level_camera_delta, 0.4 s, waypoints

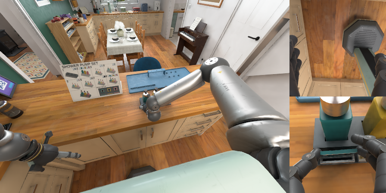R 20 598 451, -12 63 76, 97 -7 22, 58, tips 0 -37 145, 23 31 146, 0 39 146, -23 87 141. L -405 551 82, 0 100 0, 98 0 22, 126, tips 0 76 145, 23 -74 147, 0 -74 147, -23 -74 147. Base. Camera 1589, 0 75 67, 100 0 0

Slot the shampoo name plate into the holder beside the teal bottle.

R500510492501501496485t500505499i500500500m500493499r500500500 L499500500 B500500500
